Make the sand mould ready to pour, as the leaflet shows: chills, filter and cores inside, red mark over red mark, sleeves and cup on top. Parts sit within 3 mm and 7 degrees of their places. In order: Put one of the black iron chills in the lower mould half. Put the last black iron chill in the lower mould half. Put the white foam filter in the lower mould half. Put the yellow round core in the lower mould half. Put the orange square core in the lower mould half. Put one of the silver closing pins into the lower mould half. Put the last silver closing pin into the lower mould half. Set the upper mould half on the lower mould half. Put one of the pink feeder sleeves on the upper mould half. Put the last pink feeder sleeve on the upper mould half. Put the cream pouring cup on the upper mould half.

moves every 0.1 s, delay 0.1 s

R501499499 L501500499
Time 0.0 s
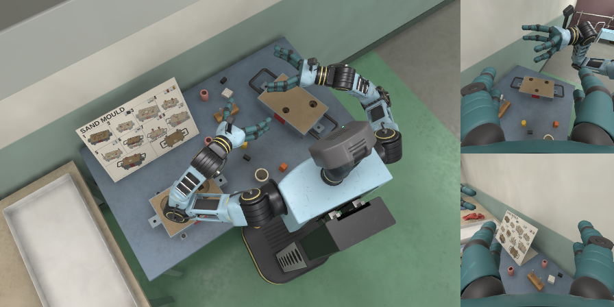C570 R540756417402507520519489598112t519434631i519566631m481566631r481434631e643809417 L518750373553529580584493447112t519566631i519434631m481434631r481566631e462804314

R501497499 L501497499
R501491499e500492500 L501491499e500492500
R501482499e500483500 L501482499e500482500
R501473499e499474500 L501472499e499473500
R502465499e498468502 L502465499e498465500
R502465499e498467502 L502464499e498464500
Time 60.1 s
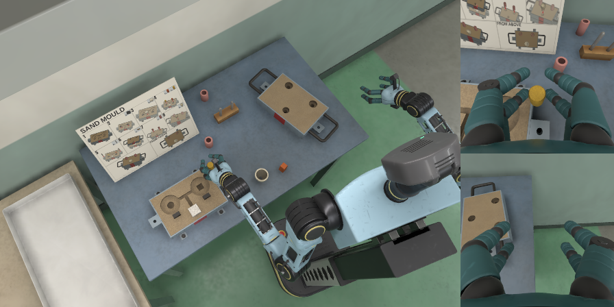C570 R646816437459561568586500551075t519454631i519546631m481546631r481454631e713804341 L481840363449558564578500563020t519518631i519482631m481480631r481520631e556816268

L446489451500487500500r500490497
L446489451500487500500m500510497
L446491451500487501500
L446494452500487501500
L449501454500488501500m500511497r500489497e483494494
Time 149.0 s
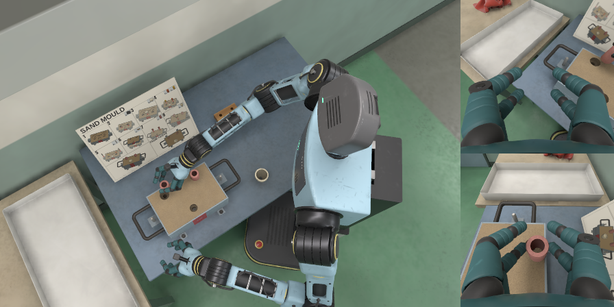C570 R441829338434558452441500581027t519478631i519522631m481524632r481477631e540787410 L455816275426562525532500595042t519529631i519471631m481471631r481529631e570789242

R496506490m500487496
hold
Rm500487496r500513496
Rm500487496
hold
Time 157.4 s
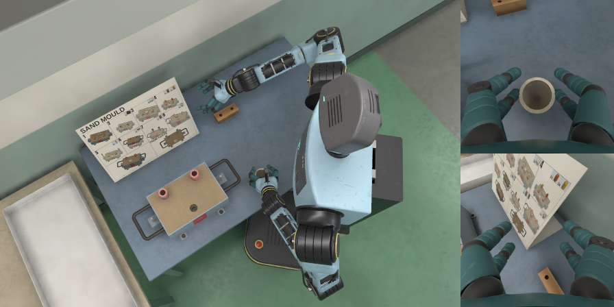C570 R477816422421561498497500600071t519456631i519544631m481544631r481456631e590765450 L537856361488563577599500516039t519529630i519473630m481466631r481533631e576794255

Lr500499500
hold
Lm500503499r500497500
Lm500504499
Lr500496500
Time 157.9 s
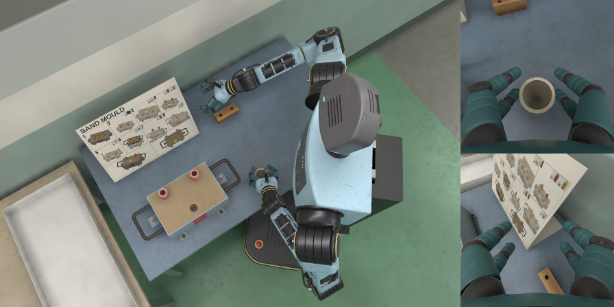C570 R477816422421561498497500600071t519456631i519544631m481544631r481456631e590765450 L536856361488563577599500516047t518532631i519469631m481466631r481534631e576794255

Li500499500m500505500
Lr500495500
hold
Lm500506499r500494499
hold
Lr500494499
L500497499r500493499
L500483499500498500500m500507499
L499465499500495500500
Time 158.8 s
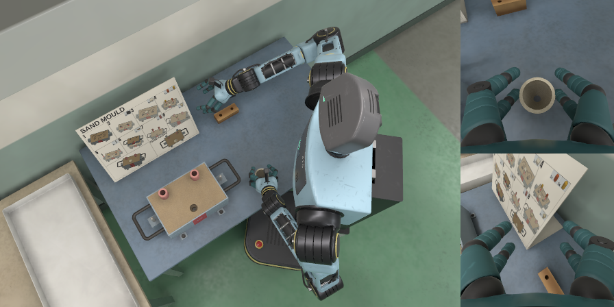C570 R477816422421561498497500600071t519456631i519544631m481544631r481456631e590765450 L536856361488563577599500516048t518532631i519468631m481466631r481534631e576794255

L495447497501490500500r500492499
L489438493500486501500m500508499
L477438486500483501500
L465444479500482501500
L453456473500481500500m500509499r500491499
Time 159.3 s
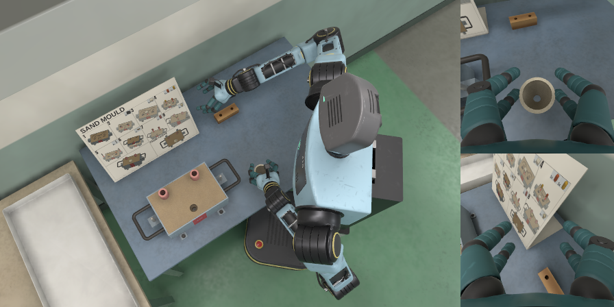C570 R477816422421561498497500600071t519456631i519544631m481544631r481456631e590765450 L534839360479563575596500528048t518532631i519468631m481466631r481534631e588789257

L445467469500481500500
L440477467500481500500r500491498
L438484466500481501500m500510499r500490498
L437488465500482501500
L436489465500482501500
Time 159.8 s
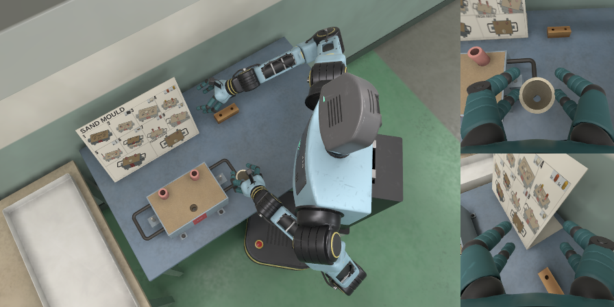C570 R477816422421561498497500600071t519456631i519544631m481544631r481456631e590765450 L513826348462563567587500550048t518532631i519468631m481466631r481533631e591789260

L437490464500482500500
L436490464500481500500m500511498
L436492464500481501500m500512498r500490499e475513515
L437494465500481501500
L440501467500482501500
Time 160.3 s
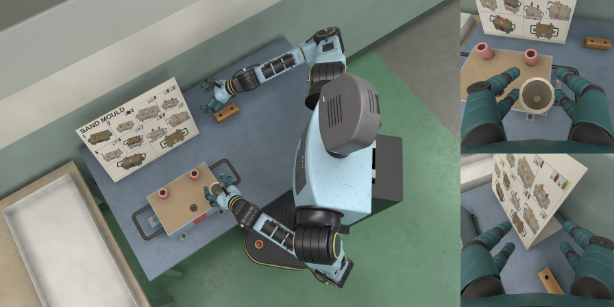C570 R477816422421561498497500600071t519456631i519544631m481544631r481456631e590765450 L488822335447563556573500569048t518532631i519468631m481466631r481533631e583793265

L446509470500484501500m500512498r500489498
L460519477500486500500
L475526484500489500500m500513498r500488498
L488522491
Lr500488498
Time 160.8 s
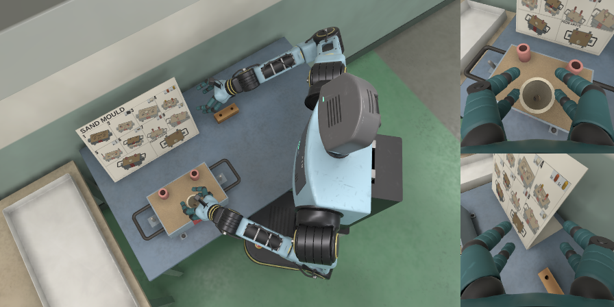C570 R477816422421561498497500600071t519456631i519544631m481544631r481456631e590765450 L469826324437563545557500582048t518532631i519468631m481467631r481533631e575797270

hold
Lr500487498
Lm500514498
hold
L501500499
L501502499m500514497r500486498
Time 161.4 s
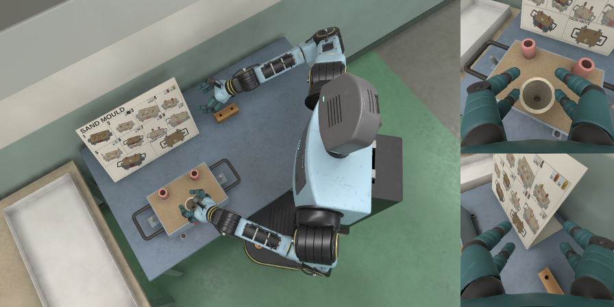C570 R477816422421561498497500600071t519456631i519544631m481544631r481456631e590765450 L468830323435563543555500584048t518532631i519468631m481467631r481533631e574797271

L500504499
L500506499m500515497
L500507499
L501507499r500485498
L501507499
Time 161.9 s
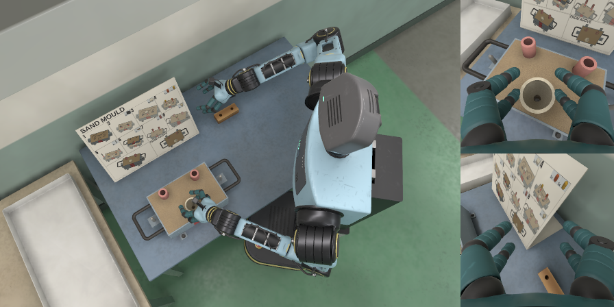C570 R477816422421561498497500600071t519456631i519544631m481544631r481456631e590765450 L467832323435563543555500584048t518532631i519468631m481467631r481534631e574797271

L501507499r500485497
L501508499m500515497r500484497
L501507499
L501505499
Lm500516497
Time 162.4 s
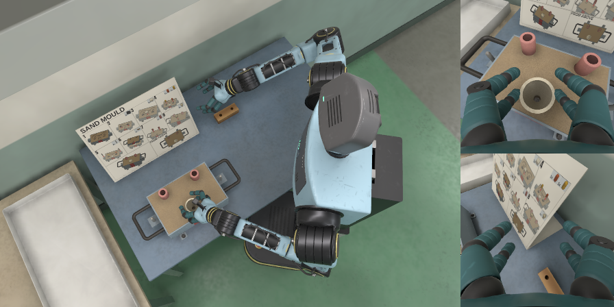C570 R477816422421561498497500600071t519456631i519544631m481544631r481456631e590765450 L467835323435563543555500584048t518532631i519468631m481467631r481533631e574797271

hold
Lr500483497
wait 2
Lt500512500i500488500m500504499r500495499
Lt500522500i500478500m500490501r500508501
Lm500487501r500512501
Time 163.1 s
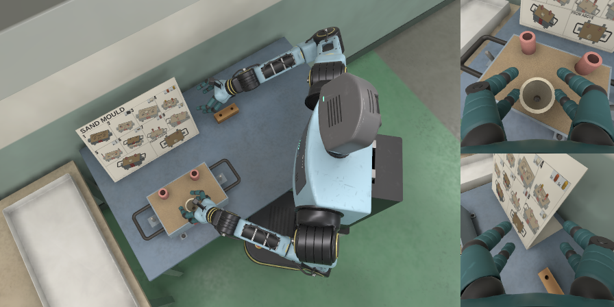C570 R477816422421561498497500600071t519456631i519544631m481544631r481456631e590765450 L467835323435563543555500584061t518539632i519463632m481466631r481534631e574797271

Lm500484501r500515501
Lm500487499r500514499
Lm500491499r500510499
Lr500506499
hold
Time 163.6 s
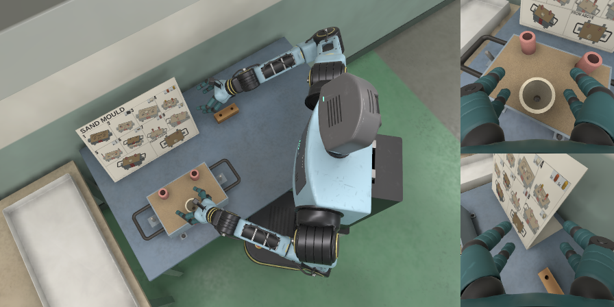C570 R477816422421561498497500600071t519456631i519544631m481544631r481456631e590765450 L467835323435563543555500584091t518554631i519447631m481448631r481552632e574797271

hold
L501486499m500499500
L501471499
L501455499
L501445499
L501441499
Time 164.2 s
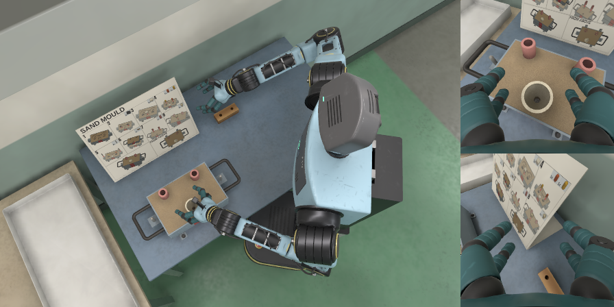C570 R477816422421561498497500600071t519456631i519544631m481544631r481456631e590765450 L467829323435563543555500584092t518554631i519447631m481446631r481553631e574797272

L501441499e489502505
L501445499
L501452499
L501467498
hold
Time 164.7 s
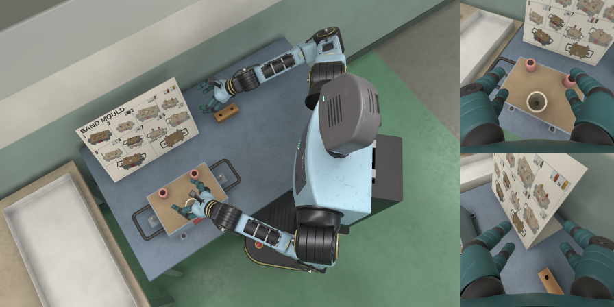C570 R477816422421561498497500600071t519456631i519544631m481544631r481456631e590765450 L467807323435563542555500584092t518554631i519447631m481446631r481553631e571798274

hold
hold
hold
hold
hold
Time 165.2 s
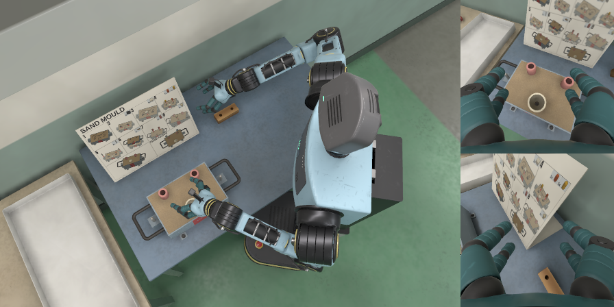C570 R477816422421561498497500600071t519456631i519544631m481544631r481456631e590765450 L467803323435563542555500584092t518554631i519447631m481446631r481553631e569798275

hold
L501499499
hold
hold
hold
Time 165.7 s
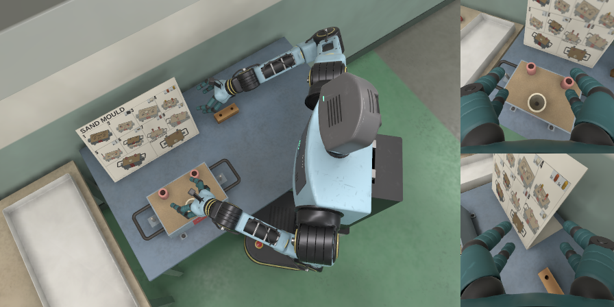C570 R477816422421561498497500600071t519456631i519544631m481544631r481456631e590765450 L467803323435563542555500584092t518554631i519447631m481446631r481553631e569798275

done
